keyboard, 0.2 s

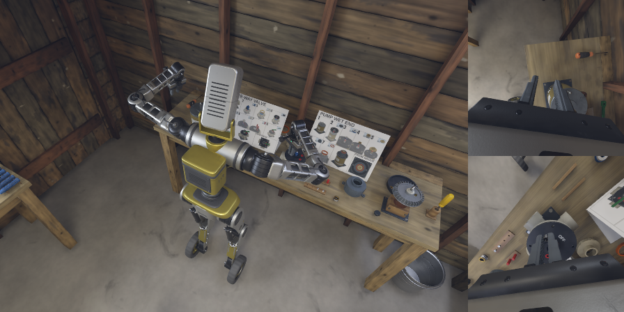R 362 1197 1103, 0 100 0, -50 0 87, 10. L -340 1039 1450, -25 93 28, 75 0 66, 32. Base. Camera 1352, 2 75 67, 100 -2 0

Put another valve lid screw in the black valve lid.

R> a8 f9 w8 q15 x9
